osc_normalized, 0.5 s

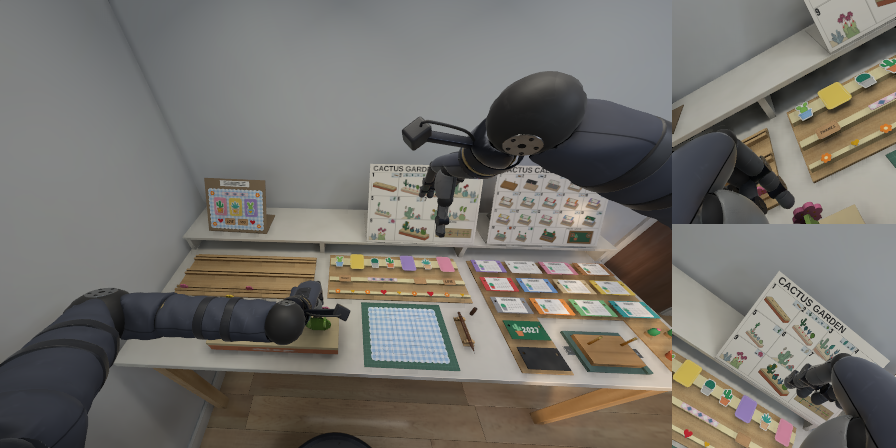R 487 -149 467, 0 0 -100, 100 0 0, 96, tips 15 -12 123, 21 106 124, 4 106 125, -13 107 122, -28 104 102. L 442 74 150, 12 -18 -98, -99 -9 -10, 5, tips 15 -32 124, 16 -62 126, 6 -43 72, -10 -40 65, -22 -40 58. Base. Head 5 41. Camera 134 7 727, 75 6 -66, 8 -100 0

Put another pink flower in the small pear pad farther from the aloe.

[0.000, 0.000, 0.000, 0.000, 0.000, 0.000, -1.00, 0.000, 0.000, 0.000, 0.000, 0.000, 0.000, 0.000, 0.000, 0.000, 0.000, 0.000, 0.000, 0.000, 0.000, 0.000, 0.224, 0.489, 0.077, 0.030, 0.017, 0.001, 0.88, 0.000, 0.000, 0.000, 0.000, 0.000, 0.000, 0.000, 0.000, 0.008, 0.000, 0.000, 0.000, -0.001, 0.006, 0.010, 0.000, 0.000, 0.000, 0.000, 0.000]
